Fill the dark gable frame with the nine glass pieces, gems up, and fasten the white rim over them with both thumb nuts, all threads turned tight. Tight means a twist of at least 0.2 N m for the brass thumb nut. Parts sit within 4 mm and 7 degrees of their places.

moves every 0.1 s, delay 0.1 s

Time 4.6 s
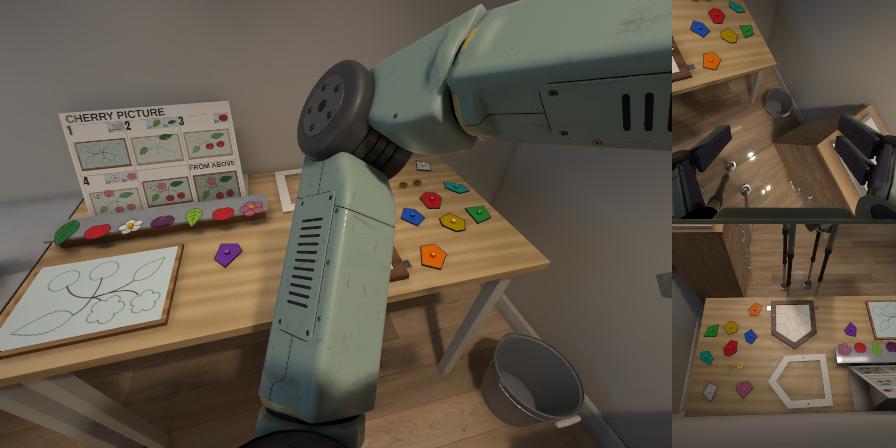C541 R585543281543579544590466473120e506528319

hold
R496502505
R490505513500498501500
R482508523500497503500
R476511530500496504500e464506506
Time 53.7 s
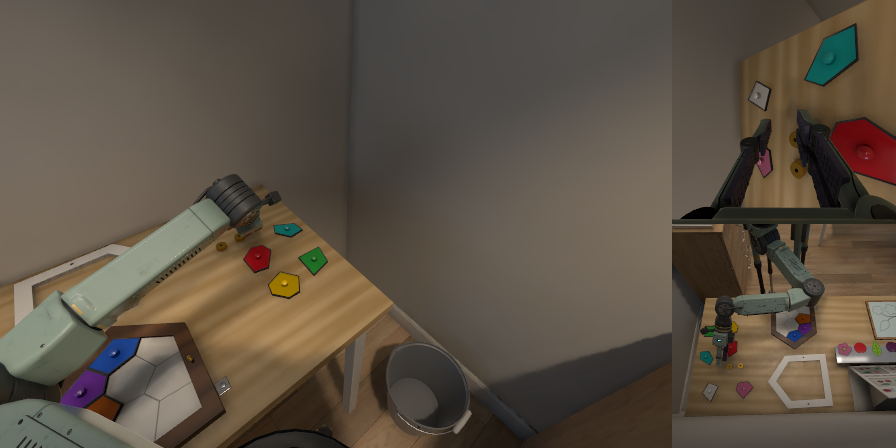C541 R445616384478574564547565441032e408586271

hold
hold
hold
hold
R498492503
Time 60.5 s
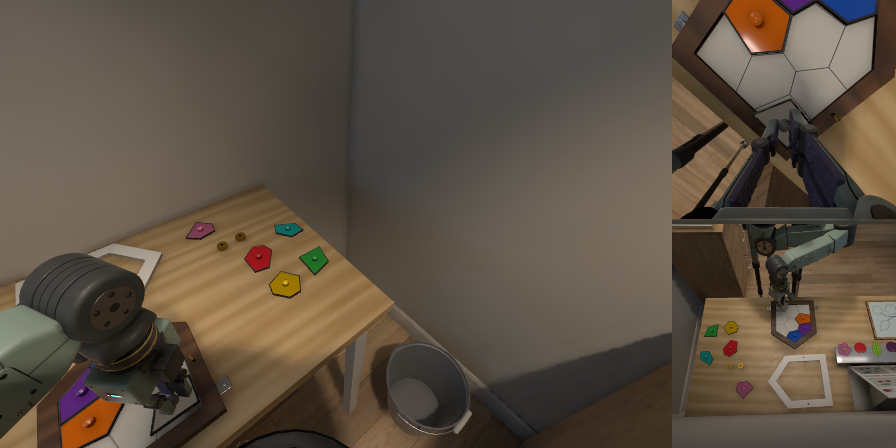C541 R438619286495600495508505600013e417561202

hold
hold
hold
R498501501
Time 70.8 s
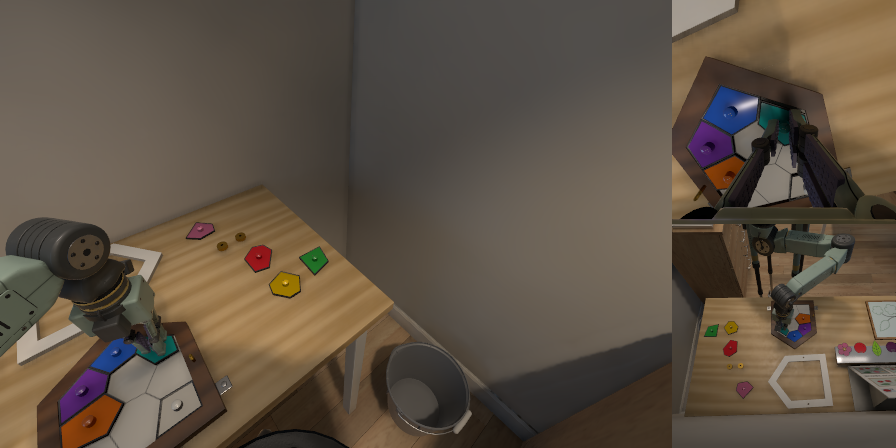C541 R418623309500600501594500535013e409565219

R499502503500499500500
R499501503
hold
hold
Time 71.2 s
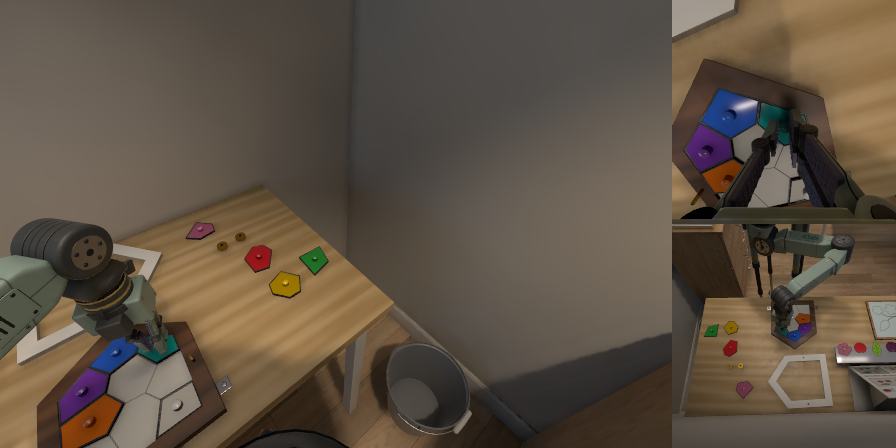C541 R418623310500600501593500536013e409566220

R500500501501500500519
hold
hold
hold
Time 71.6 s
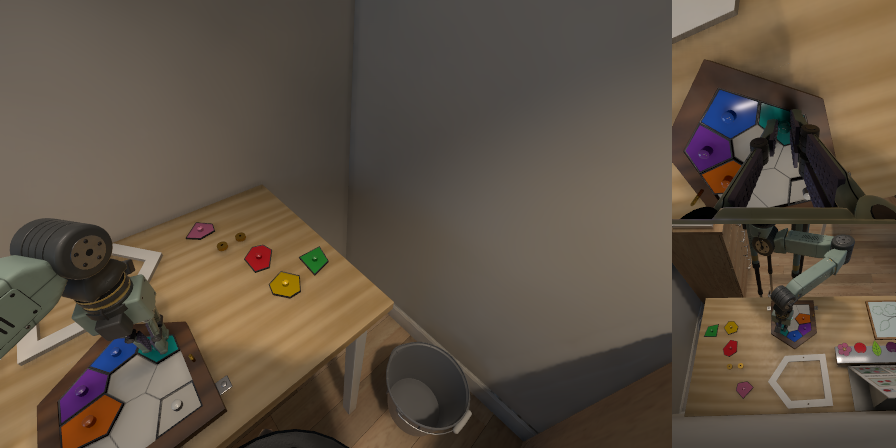C541 R418623310500600501593499536018e409566220

hold
hold
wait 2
R500490500500499501500
R500479503501496501500
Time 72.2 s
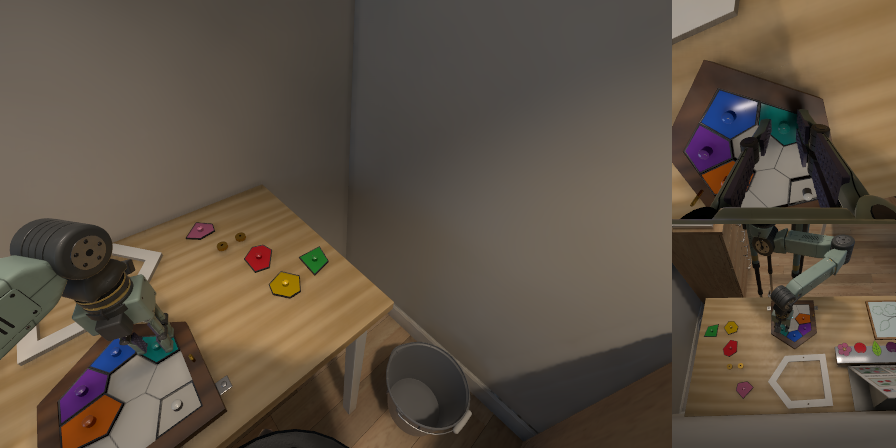C541 R418623310500600501593499536032e409566220

R500472515505490502500
R500472530508483503500e498488515
R500480543511478504500e496490524
R500491549513475504500e495494527
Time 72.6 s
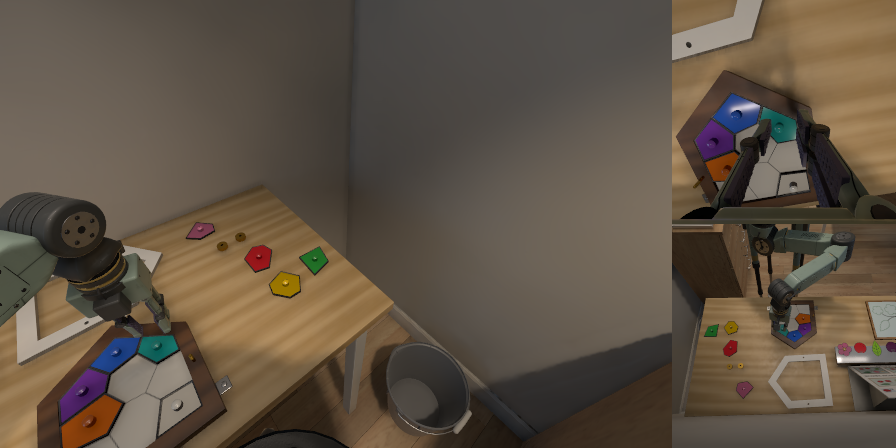C541 R418613316496600507587500549032e409561223

R500498549515475503500
R499499548516474502500
R499500545517475501500
R500500545517476500500
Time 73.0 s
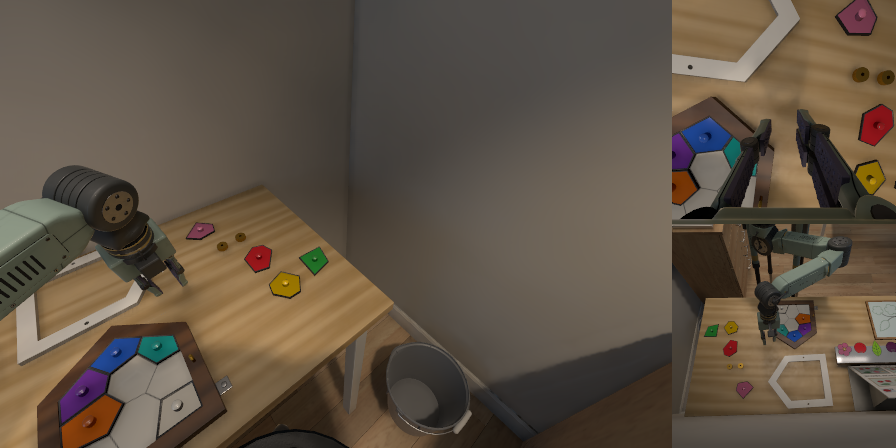C541 R418611337487596524565490576032e407559234

R500500546518476499500
R500500546518476498500
R499500548520476497500
R500500548520478496500
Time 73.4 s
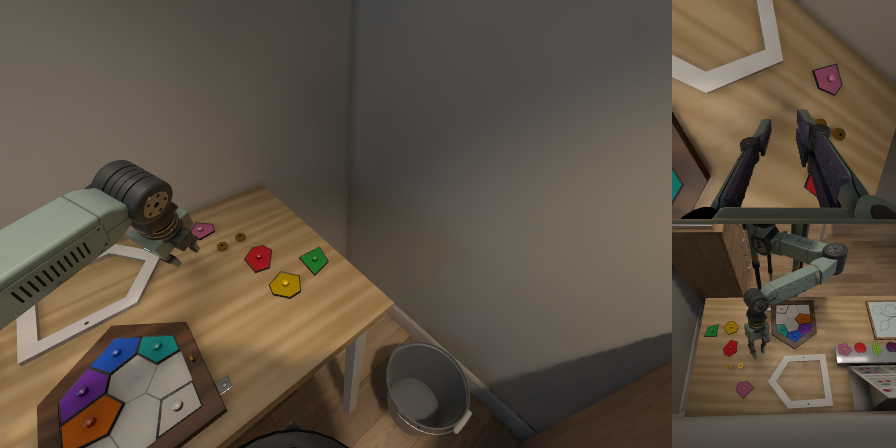C541 R418611356477589540535470589032e406561245

R500502549519480495500
R500505547517482495500
R500510535513487496500
R500513520509492498500
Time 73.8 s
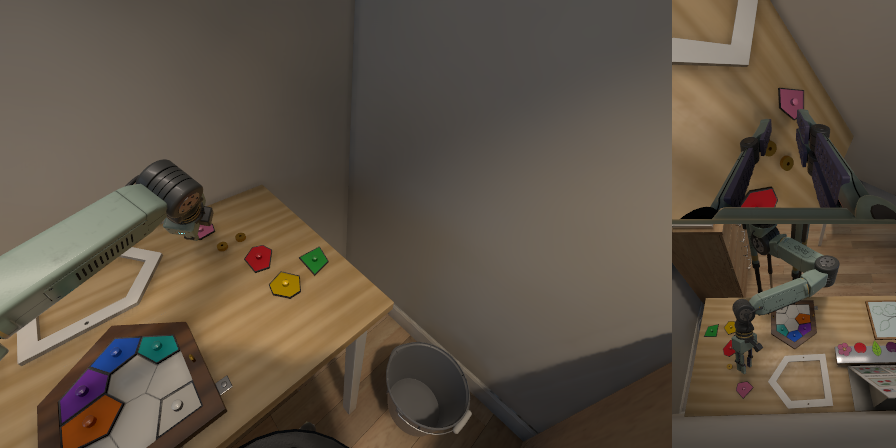C541 R418611375469579553506446584032e406567258

R499512509506496499500
R499509503504498500500
R500505500
hold
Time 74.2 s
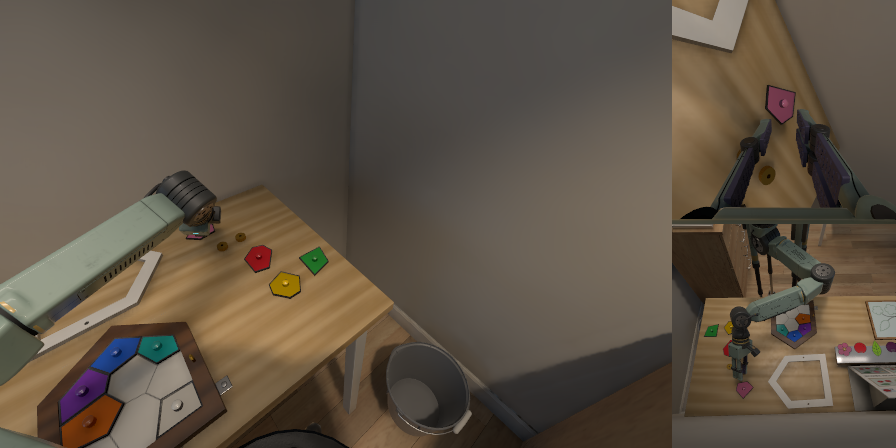C541 R418616381466574558498438579032e406572261

hold
hold
R496501505496499497500
R491501509491498493500
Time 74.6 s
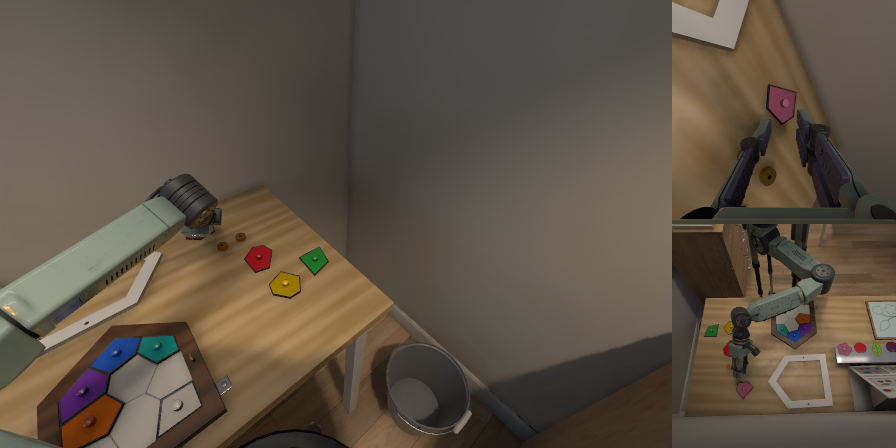C541 R418616381466574558498438579032e406572261

R488501513486497490500
R488501513483497488500
R488502515480496486500
R488503514479496485500
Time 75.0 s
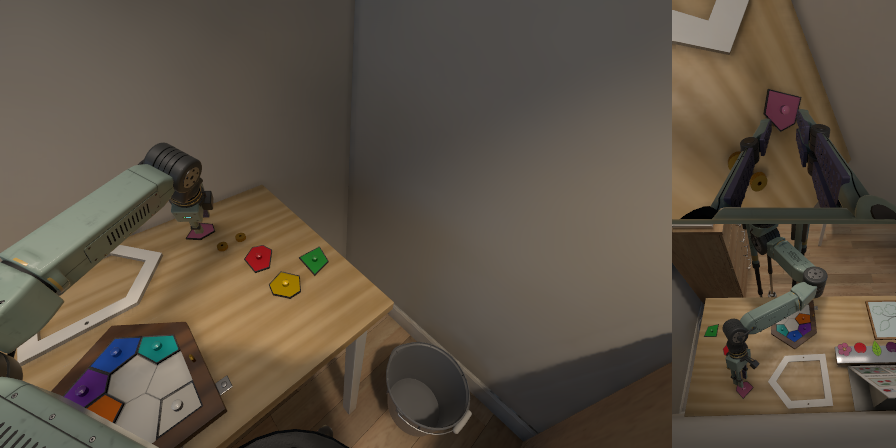C541 R413617386476589539487457589032e408570272

R488506514479496486500
R489509512479495487500
R492515508483496490500
R495518504487497493500
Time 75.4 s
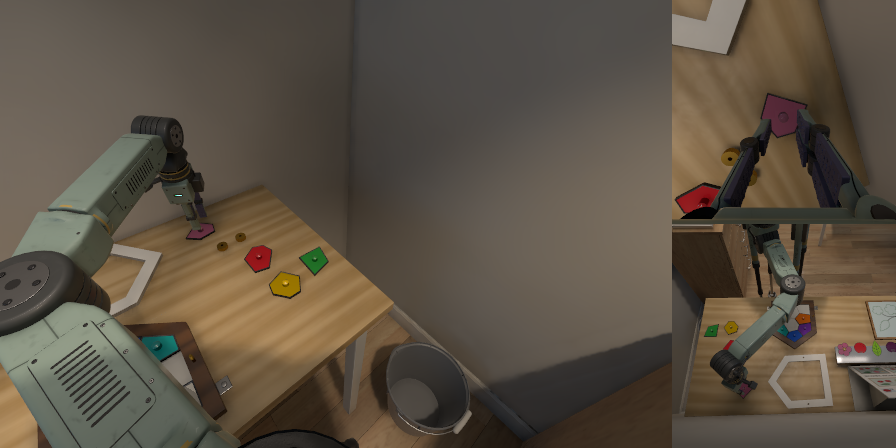C541 R408620392495599510476490596032e419569294

R497517501492498496500
R499513501497499499475
R499508500
hold
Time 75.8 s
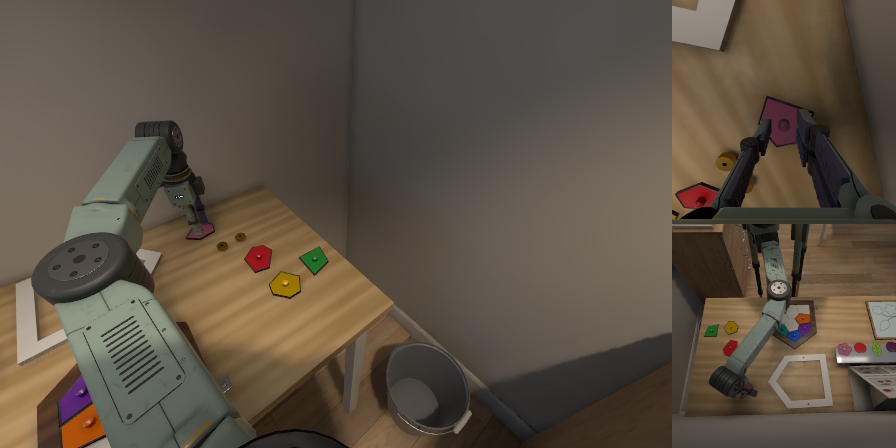C541 R408626392500600500473500596031e427572305

hold
hold
hold
hold
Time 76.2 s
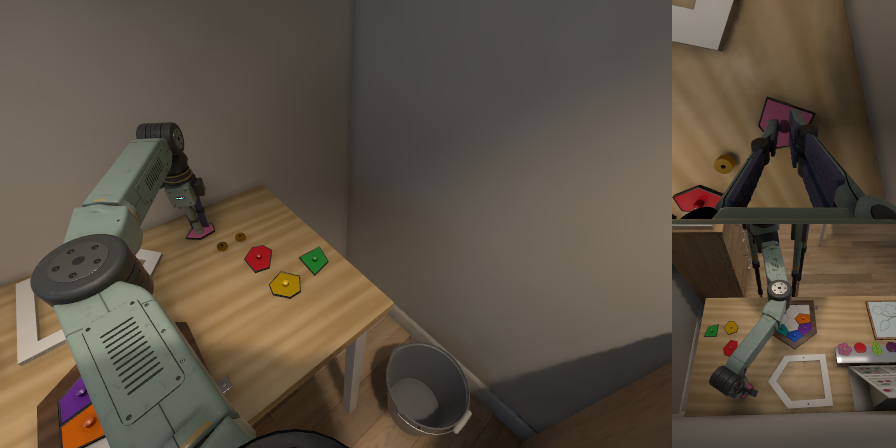C541 R408626392500600500473500596013e426572304

hold
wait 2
R500488499500502500500
R501477496500505500500
R503469484500513500500
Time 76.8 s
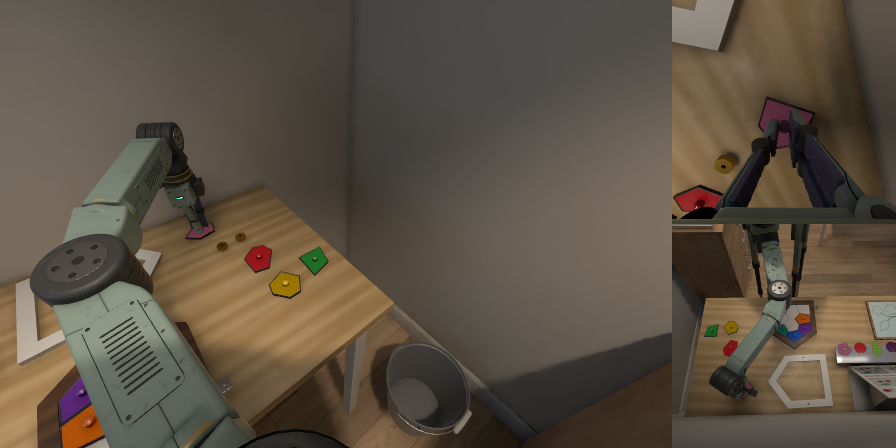C541 R408625392500600500474500597013e426571304

R507471470500522500500
R508479458500528500500
R510490452499531499500
R510498452499532499500
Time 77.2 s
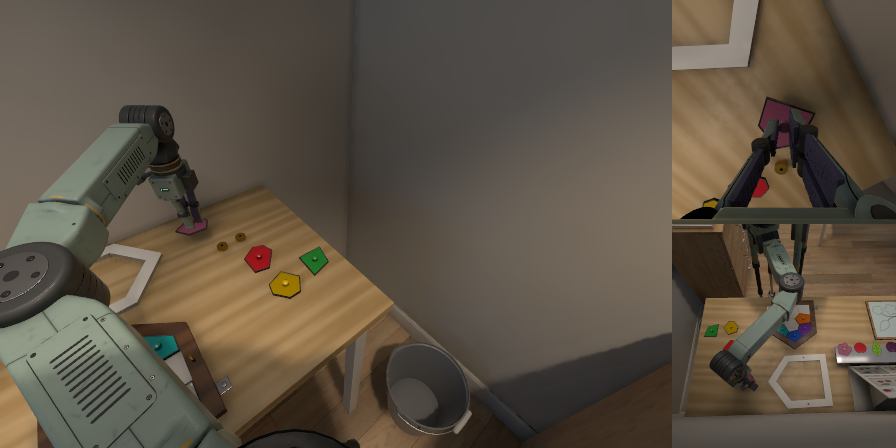C541 R410614382499600501501499600013e418566292

R510500455499531499500
R510500458499531499500e485506463
R509500459498532499500e487509463
R509501460499532499500e489507464
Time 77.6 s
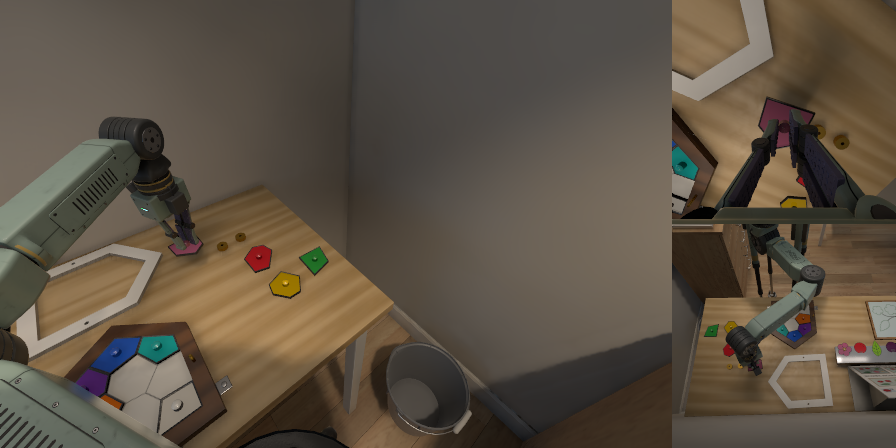C541 R414613363499600501545499590013e409566273

R509500460499531499500e491503463
R509501460499532499500e495490463
R509500460499532499500e497489463
R509500461499531500500
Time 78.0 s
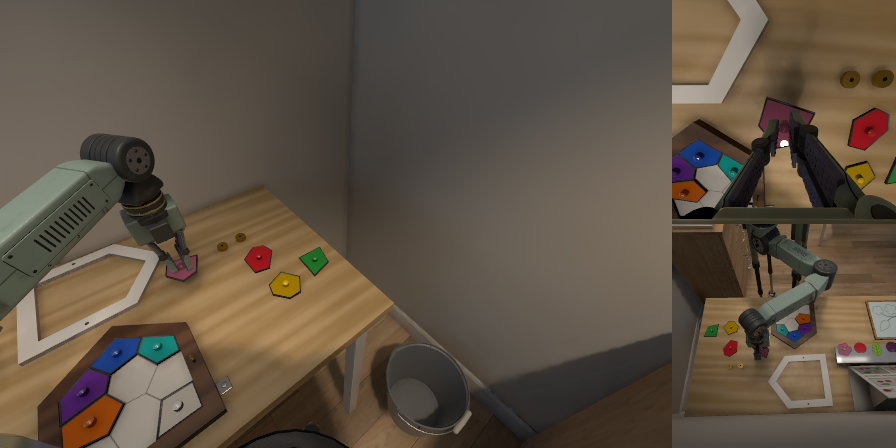C541 R418613346500600501580500561013e406567257

R509500460500532500500
R508500460499531499500
R509500459499531499500e503493461
R509501457499532499500e505492458
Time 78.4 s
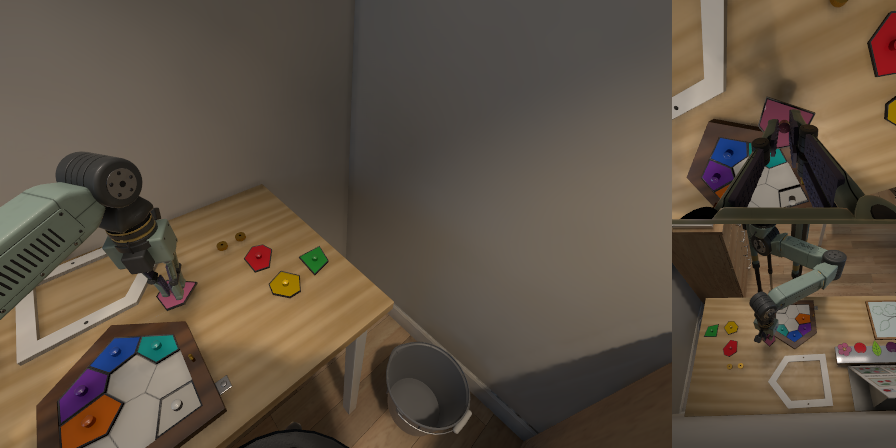C541 R421613330499600501598500520013e405566242

R510500455499532500500
R511501451500532500500
R511503452500530499500e513500451
R509511458499526499500e514499457
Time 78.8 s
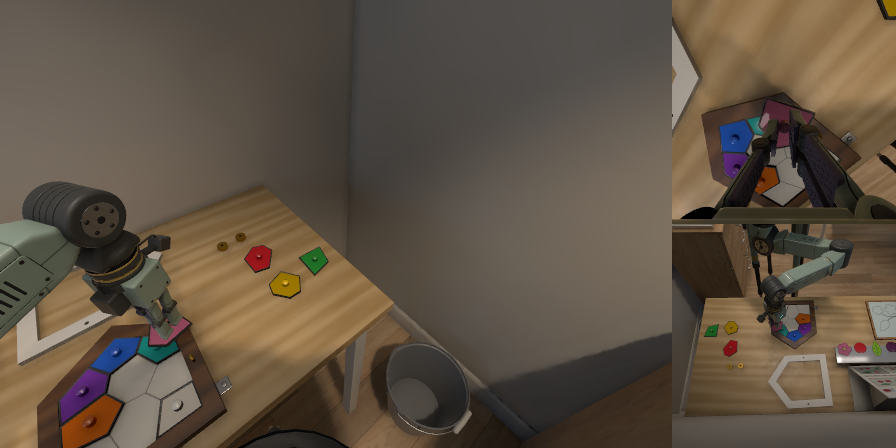C541 R425613311499600501597501475013e408566223

R507518468499521500500
R504520483499513499500
R501516494
R500508500
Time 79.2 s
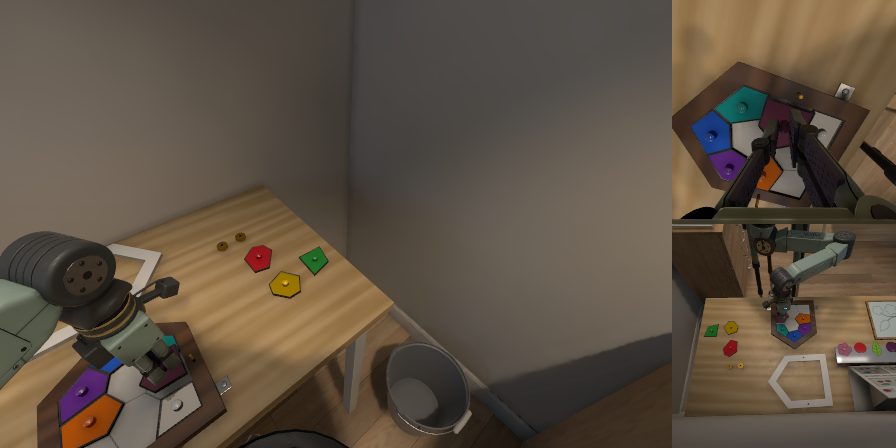C541 R428619298500600501585500447013e412569209

R500503500
hold
hold
hold
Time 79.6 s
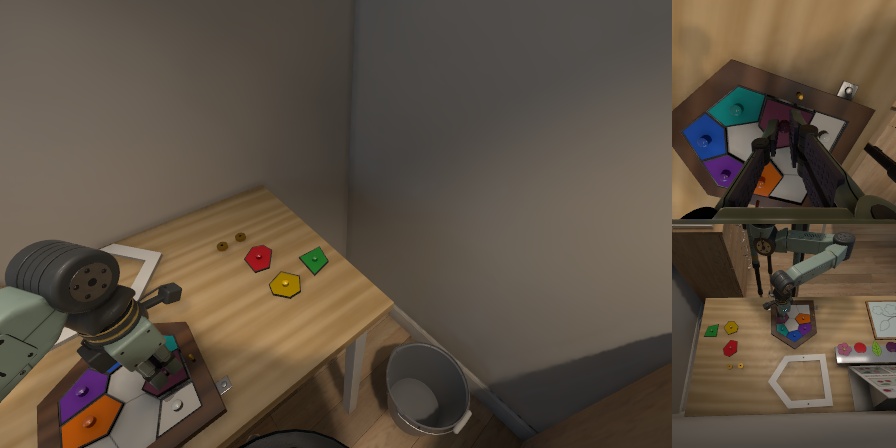C541 R428622298500600500584500446013e412570209

R500502500
R500505500
R500505500501500500500
R500503500
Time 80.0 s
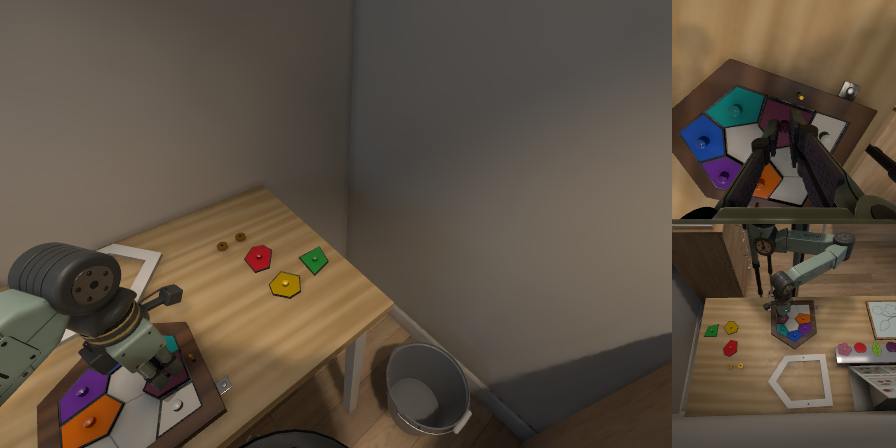C541 R428623298501600500585499447013e412571209

R500502500
R501502501
hold
hold
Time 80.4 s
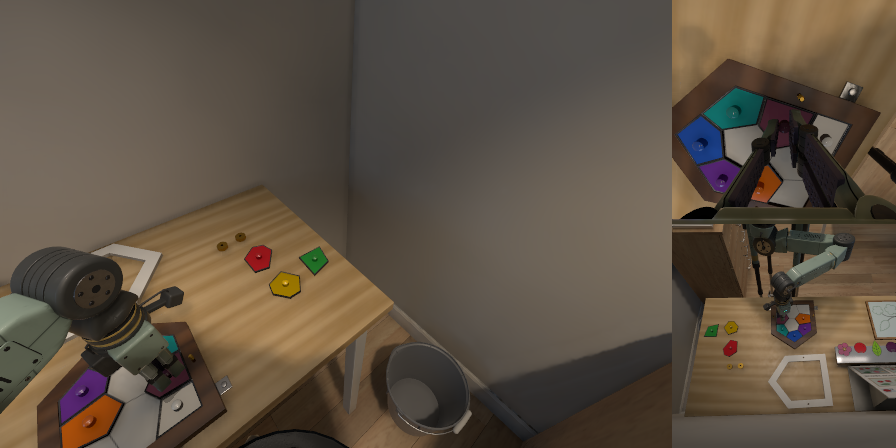C541 R429624298500600501585500447013e412571209

hold
R500500500500500500519
hold
hold
hold
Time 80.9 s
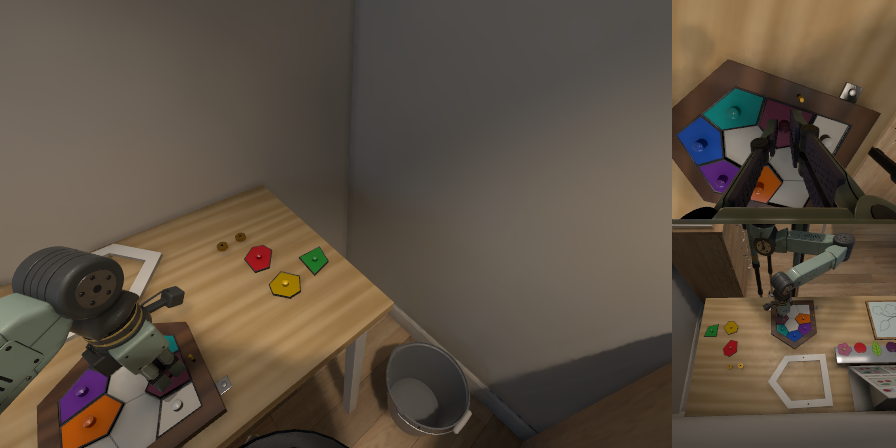C541 R429624298500600501585500447017e412571209

hold
hold
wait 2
R500490501500499500500
R502480503502497501500
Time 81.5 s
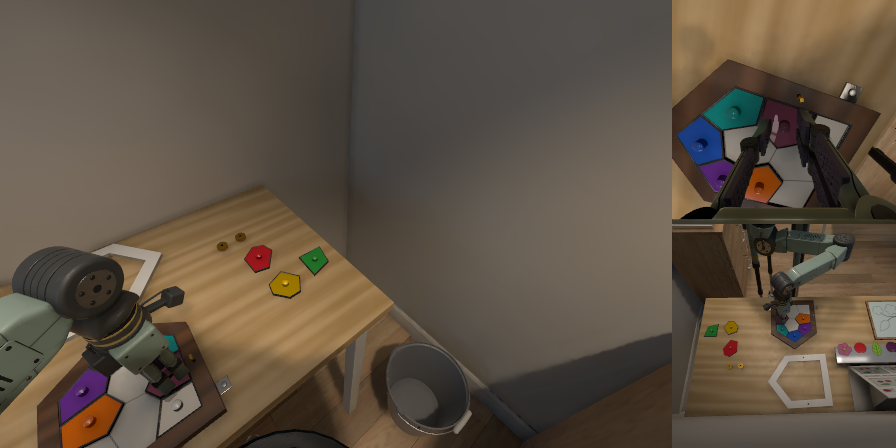C541 R429624298500600501585500447032e412571209

R506473512505493502500
R512472522509489502500
R519479536512484502500
R523490543515481502500
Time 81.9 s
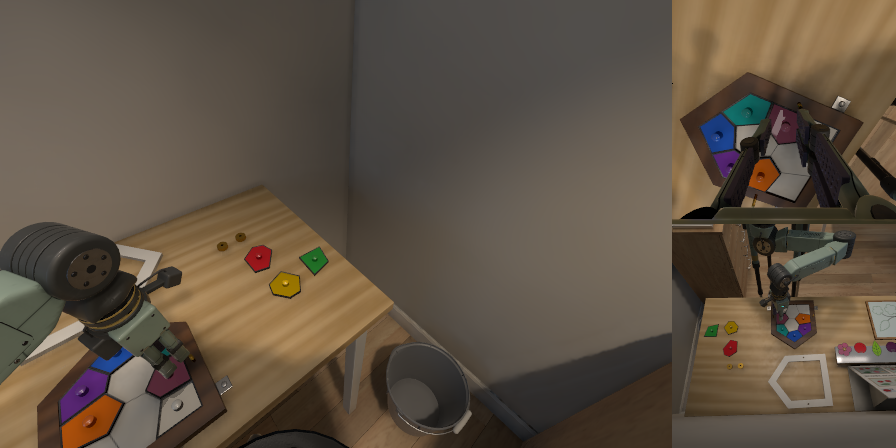C541 R431614303498600508589505455032e412566211

R526497547517479501500
R525499546518479500500
R525499546519479499500
R525499547520479498500
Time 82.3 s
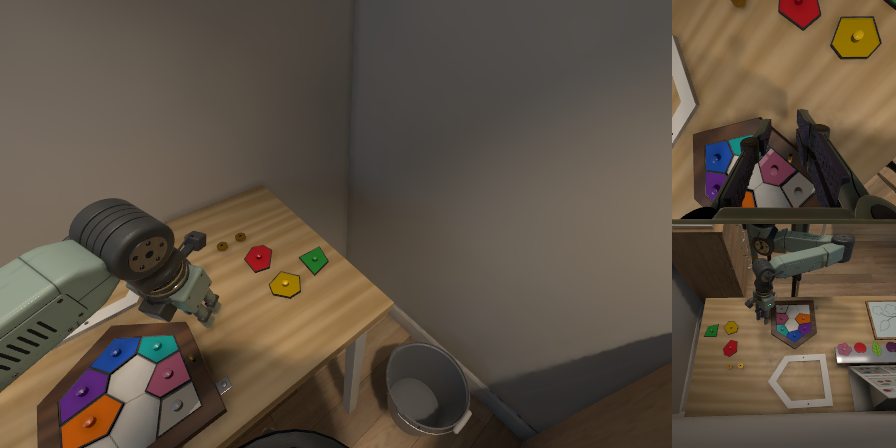C541 R441611321491596528598514484032e408562223

R525500547520480496500
R525500547520482495500e495507544
R524503544518485495500
R521506538515487496500
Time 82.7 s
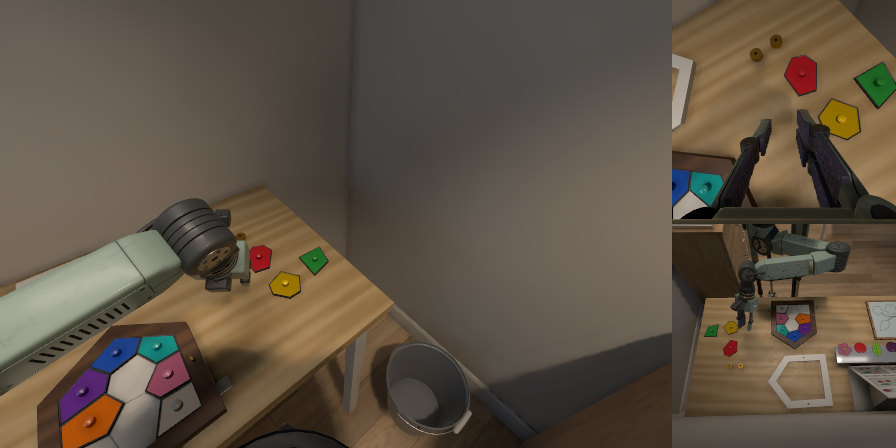C541 R451611341483586549598510516032e406562240

R514511526511491497500
R508513515507495498500
R503512506504497499500
R501508502502498499500
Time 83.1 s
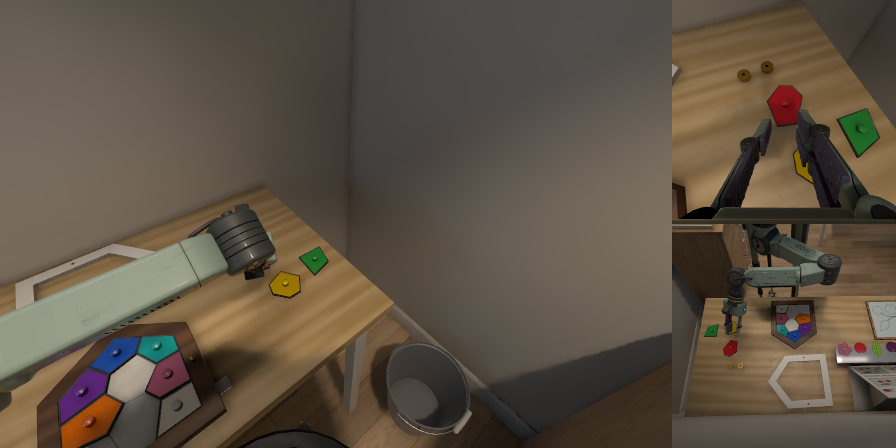C541 R458615352480578559595501531032e405566253

hold
hold
hold
hold
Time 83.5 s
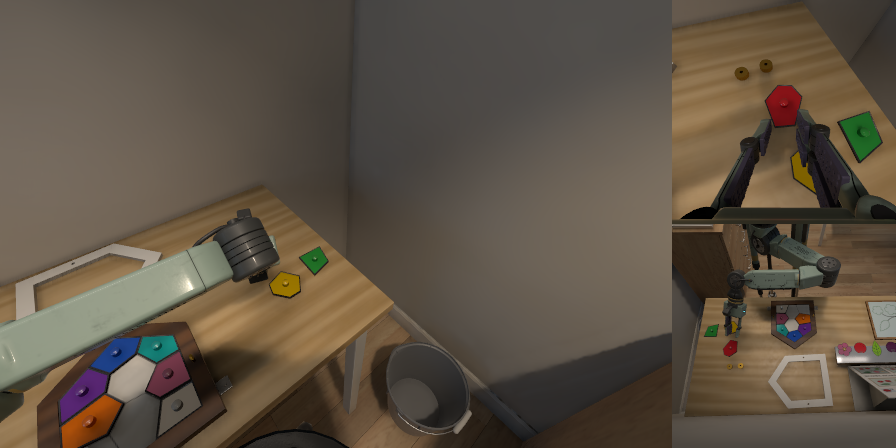C541 R458617353479577560595500532032e405568254

R498501506496500499500
R496501511491500497500
R494501516485500495500
R494501517481500494500
R493501519478500493500
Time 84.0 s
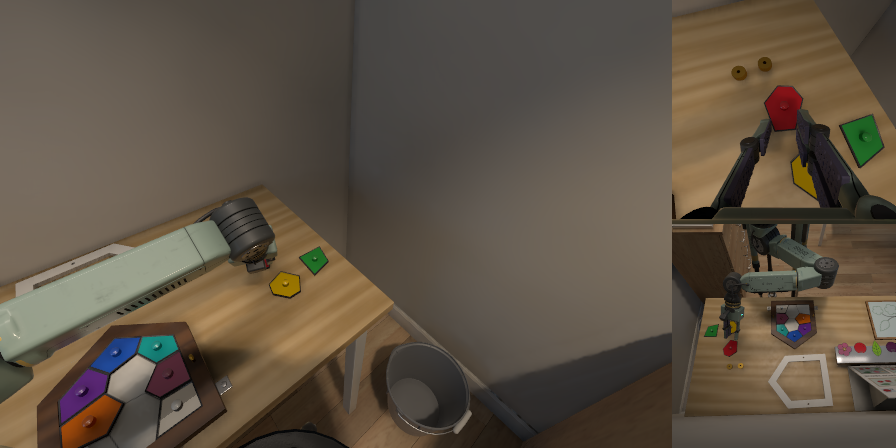C541 R456617356482584551595500532032e406566259

R494502518477500492500
R494505518477500492500
R495509516478500492500
R497514511482500494500
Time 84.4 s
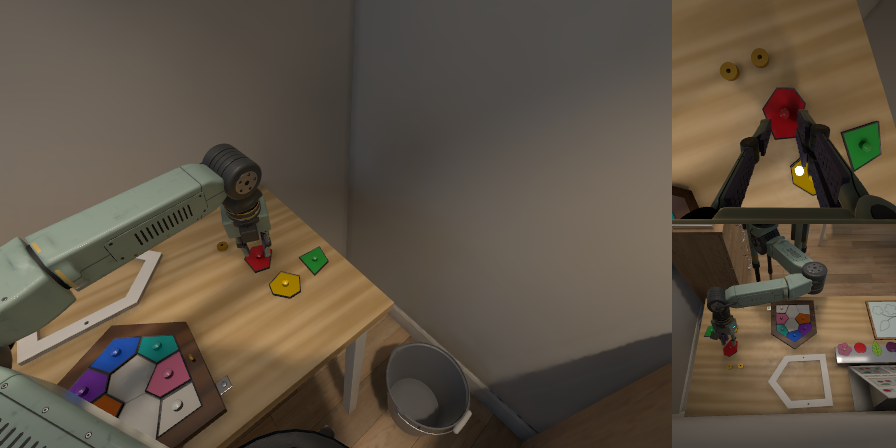C541 R454618364493598520595500532032e411563275

R498517506487500496500
R499516502493500498500
R500512501498500499475
R500507500500500500500
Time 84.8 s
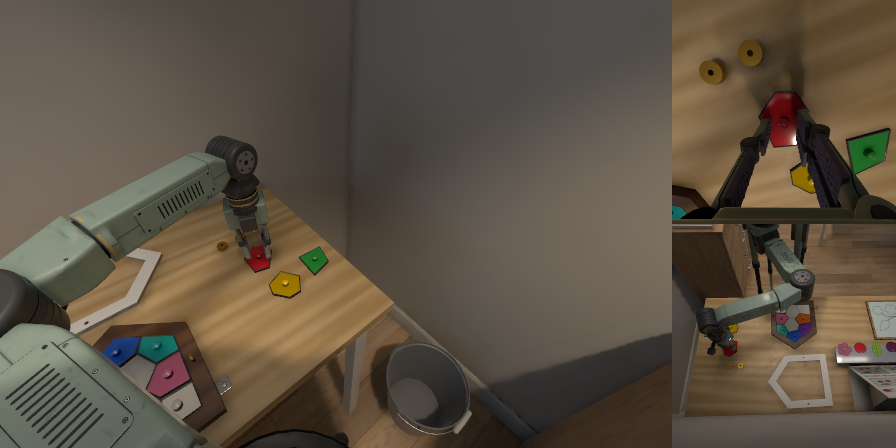C541 R453624367500600500595500532032e414566285

hold
hold
hold
hold
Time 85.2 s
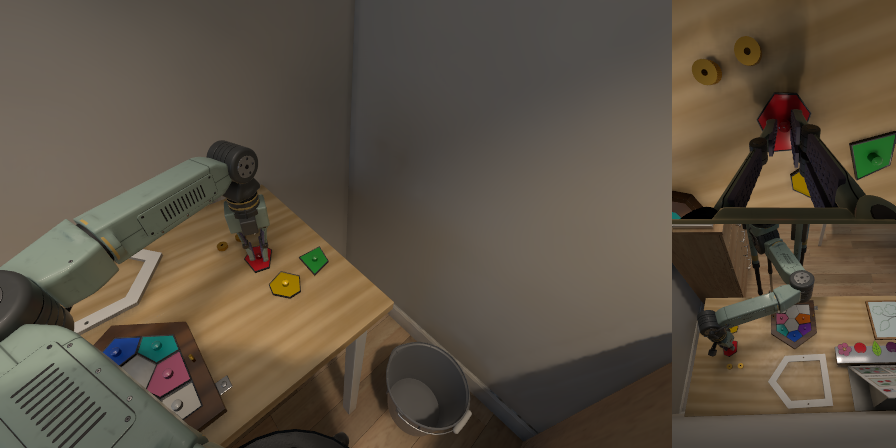C541 R453626367500600500595500532014e414567286

hold
hold
hold
hold
R500489500
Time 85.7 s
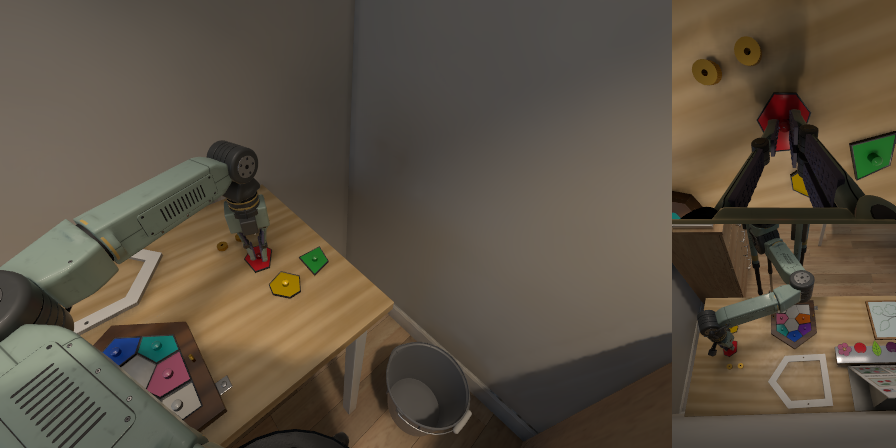C541 R453626367500600500595500532013e414567286

R499479498
R496470487500499500500
R491471474500498500500
R487479461500497500500
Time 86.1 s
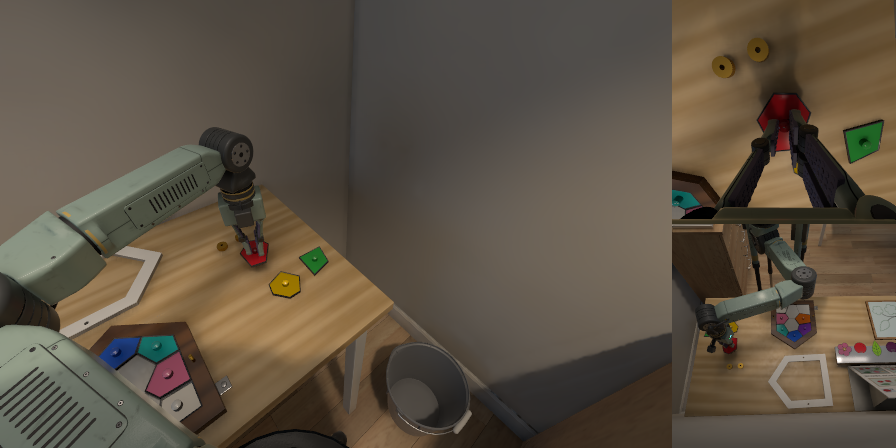C541 R452617364500600501594500533013e414563283

R484489452499496500500
R482497448499496500500
R481499446499496500500
R482500446499496499500e490507444
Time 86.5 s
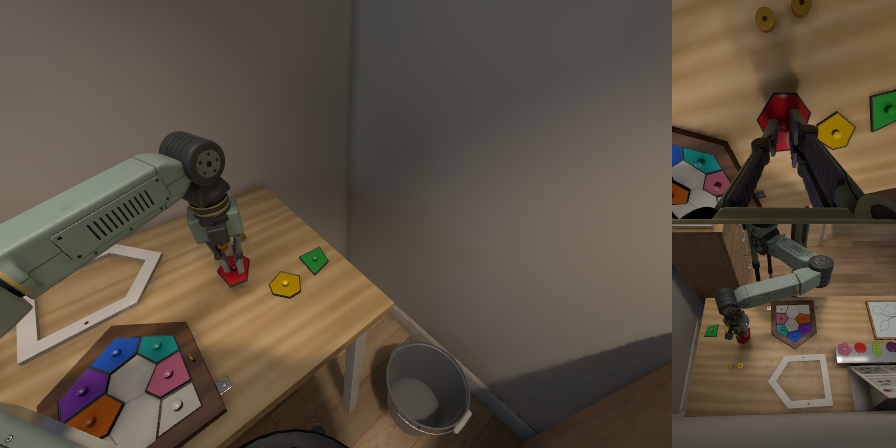C541 R445613344499600501593500538013e408560265

R483500447499495499500
R482501448499495500500
R482501447499495500500
R482500446499496500500
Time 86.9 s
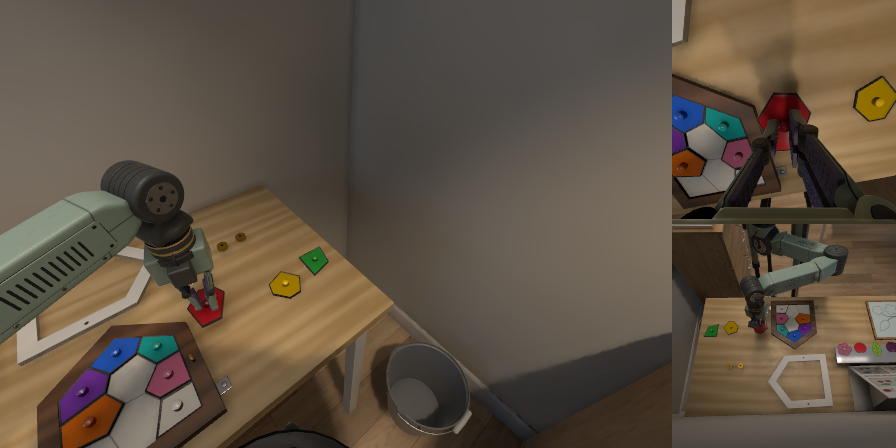C541 R438613323500600501590500544013e406562241

R482500447499496500500
R482500447499496500500
R482501447499496499500
R482501448500496500500e526504442
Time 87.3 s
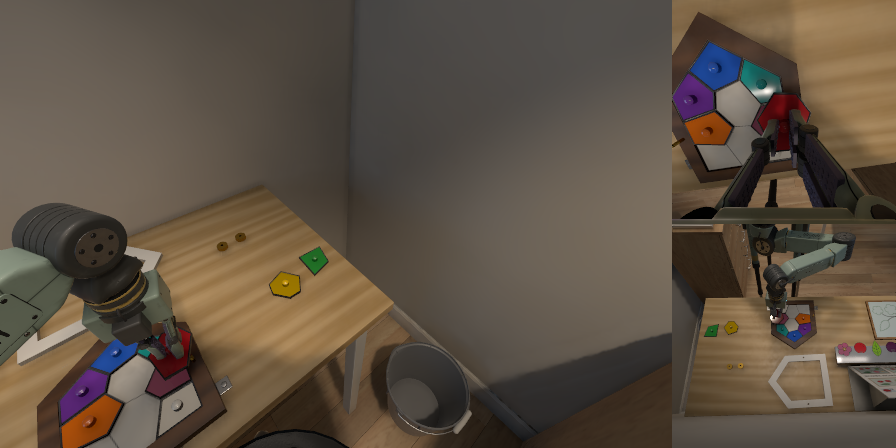C541 R431613300500600501587500549013e410565216

R483503451499496500500e530497444
R487511460499497500500e527499456
R491519473
R495520487
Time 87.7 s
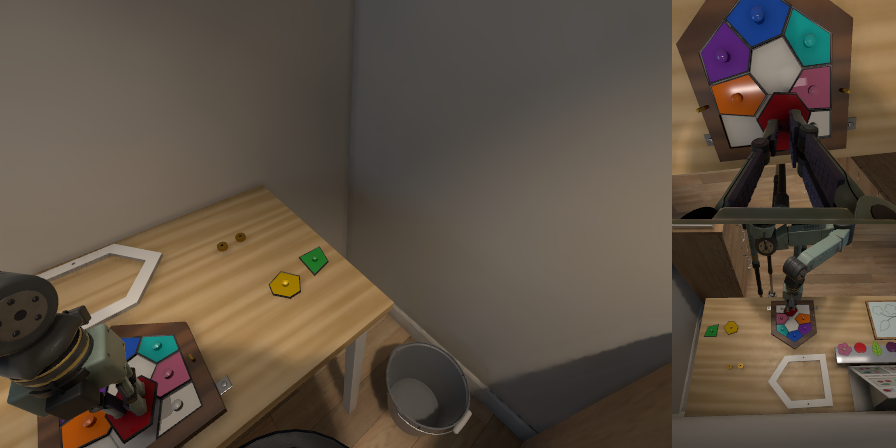C541 R425616282500600501585500553013e421566194

R499515496
R500507500
hold
R500500500
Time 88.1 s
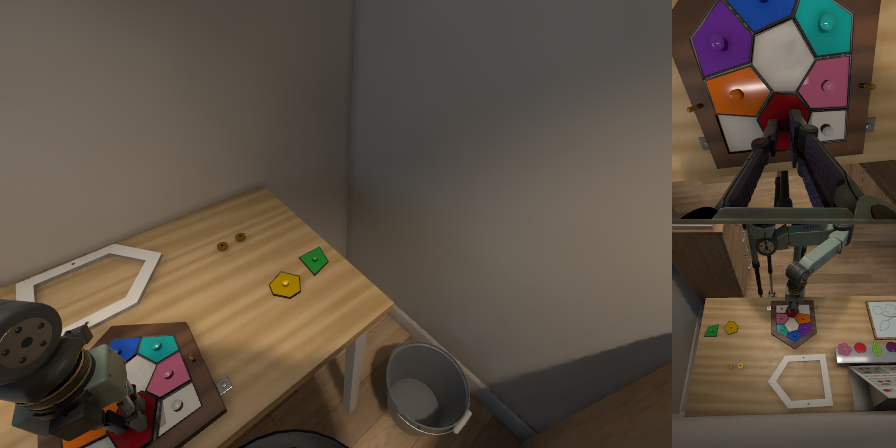C541 R424622280500600500585500553013e423570190

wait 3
R500502500
R499504500500499500500
R499504500
R500503500
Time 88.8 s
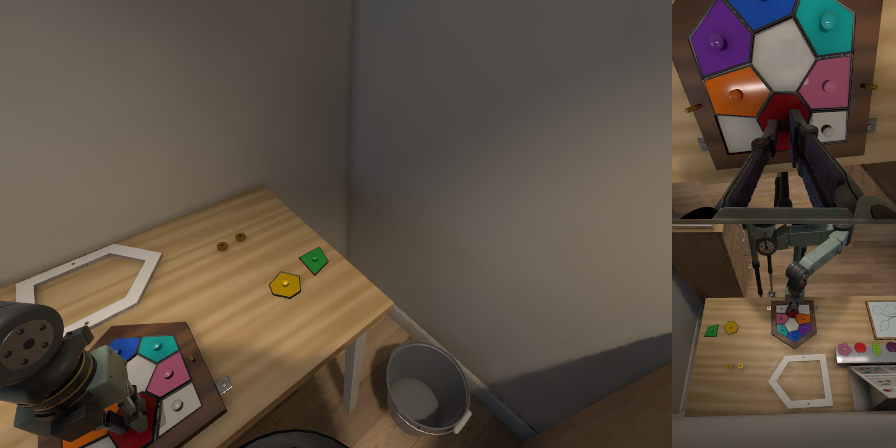C541 R424622280500600500585500553013e423570190

R501503500
R501503499
hold
hold
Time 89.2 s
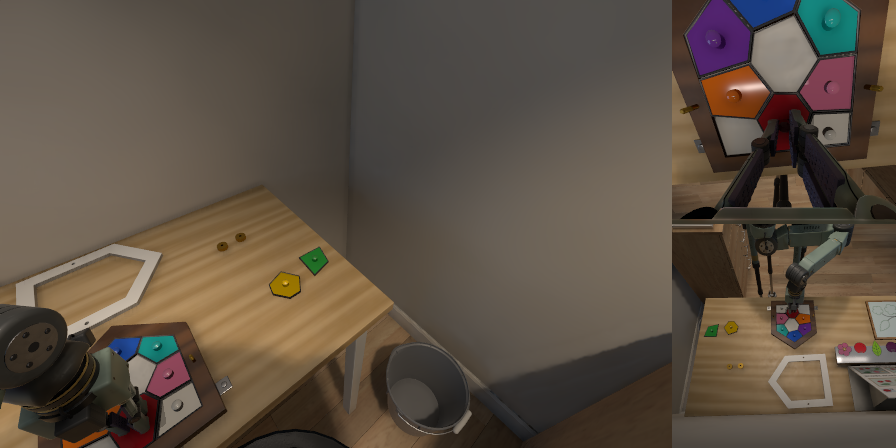C541 R424624280500600500584500554013e423571190

hold
R500500500500500500519
hold
hold
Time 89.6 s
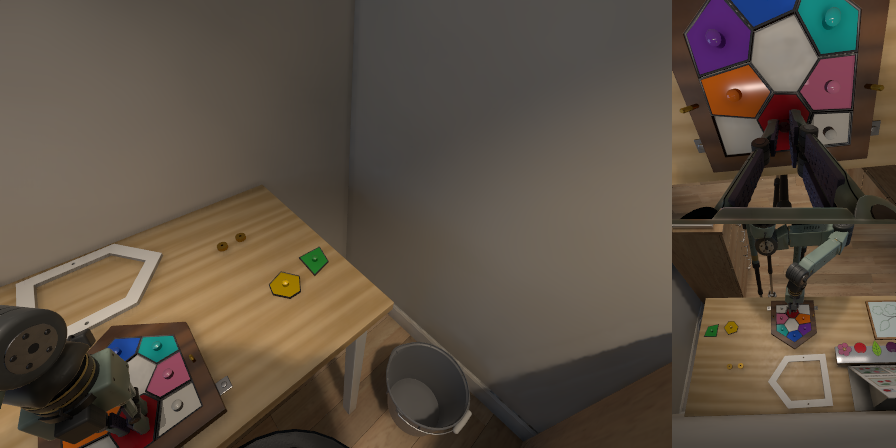C541 R424624280500600500584500554014e423571190

hold
hold
hold
hold
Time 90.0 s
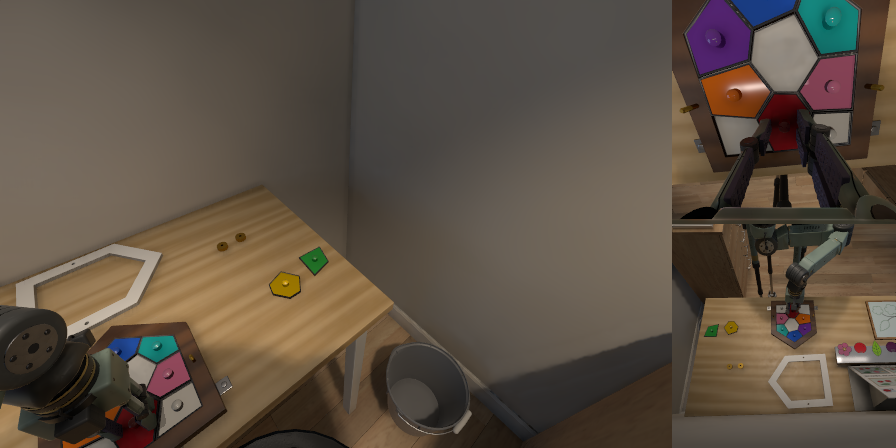C541 R424624280500600500584500554032e423571190

hold
R501491501
R502480502501501500500
R509473510502502501500
R517473519504504501500
R527480530506506501500
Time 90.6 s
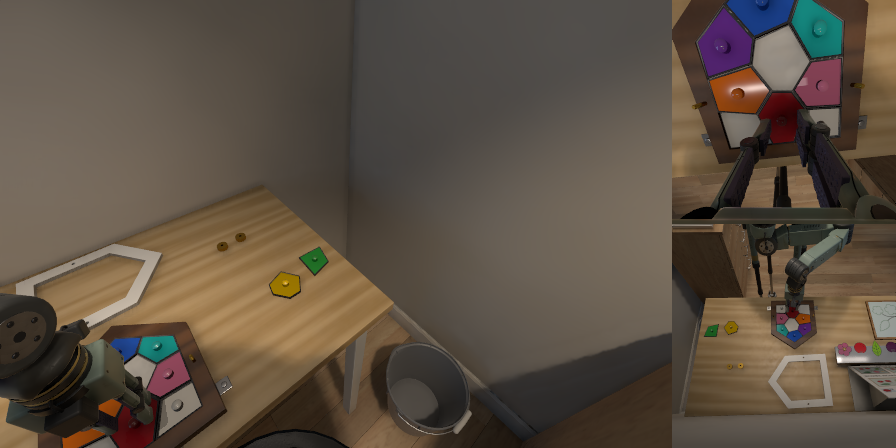C541 R425617282499600502585500552032e423567191

R533490536507506501500
R536497540508507502500
R536499541509507503500
R536500540509508503500
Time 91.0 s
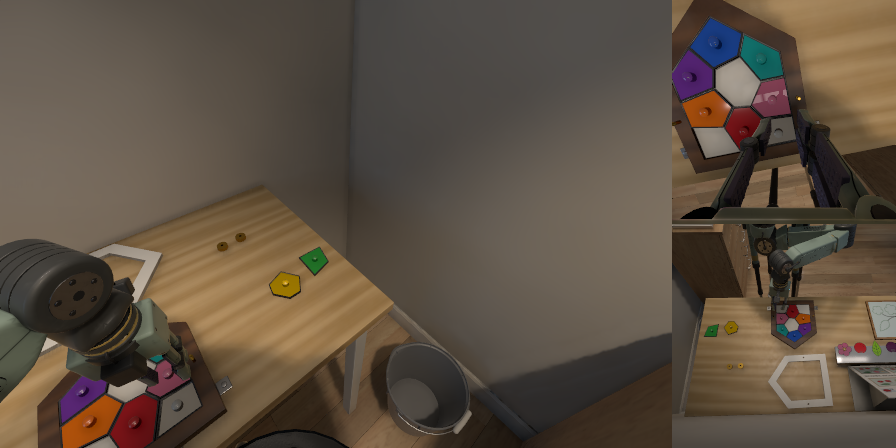C541 R438611296497599511590498545032e416563202

R537500540508508502500
R536500540507508502500
R537500541507508503500
R537500541508507503500
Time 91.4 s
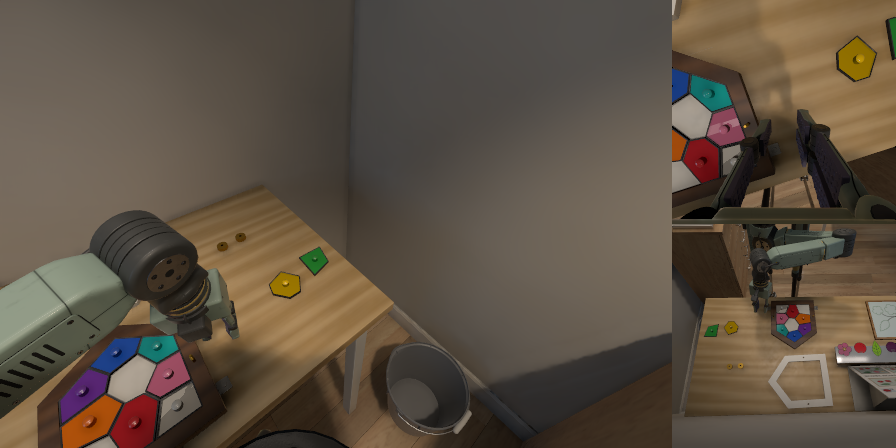C541 R453611312495597522594497534032e410559221

R536500540509507503500
R534500538509506503500
R530500534508505503500e502492547
R522501525506503502500e503496536
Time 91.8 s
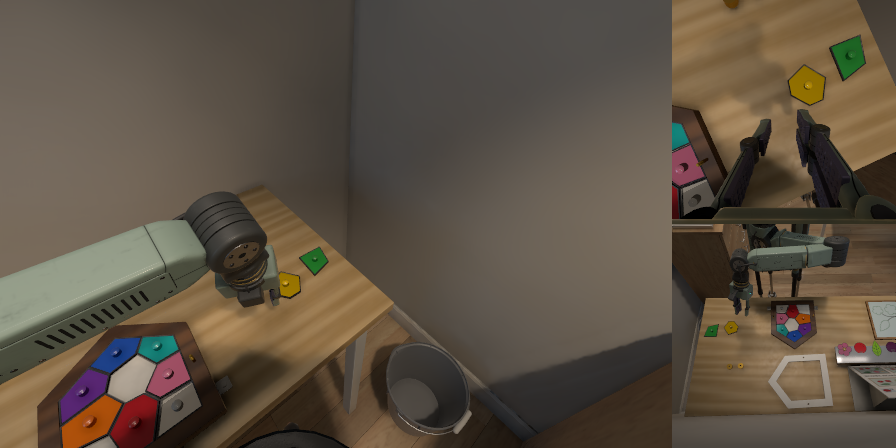C541 R468611328493594533597499525032e408552244

R515503517504502501500
R507504509
R503505504
R501503501501501500500
